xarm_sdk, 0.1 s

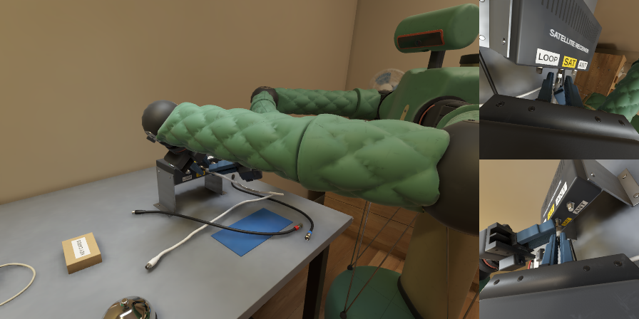R 728 323 127, 94 -9 -32, -32 -52 -79, 6. L 763 318 133, -20 -67 -72, -46 -58 67, 22. Camera 581 975 383, 11 -94 -32, -99 -12 2
right.set_servo_cartesian([727.5, 322.5, 127.0, -111.7, -31.6, -83.8])
right.set_gripper_position(49)
left.set_servo_cartesian([762.7, 318.4, 132.6, 136.9, -10.7, -28.0])
left.set_gripper_position(168)

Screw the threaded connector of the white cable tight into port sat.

right.set_servo_cartesian([728.4, 322.4, 127.2, -111.6, -31.6, -84.1])
right.set_gripper_position(0)
left.set_servo_cartesian([761.5, 312.5, 127.0, 137.2, -9.9, -28.7])
